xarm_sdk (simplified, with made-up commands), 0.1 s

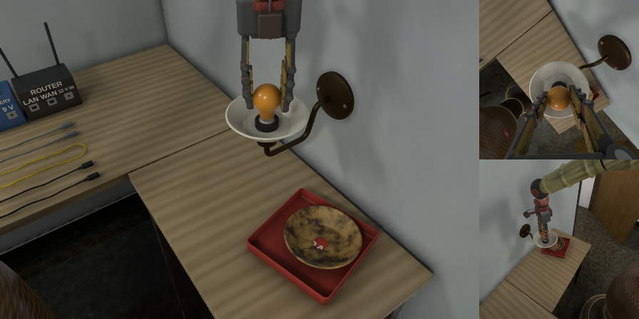R 621 237 286, -1 0 -100, 96 -27 -1, 46. Camera 438 -292 662, 17 71 -68, 96 -27 -5
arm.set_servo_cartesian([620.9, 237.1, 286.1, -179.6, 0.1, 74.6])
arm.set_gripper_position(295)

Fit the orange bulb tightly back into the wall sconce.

arm.set_servo_cartesian([620.4, 237.0, 286.2, -179.5, 0.1, 74.6])
arm.set_gripper_position(424)
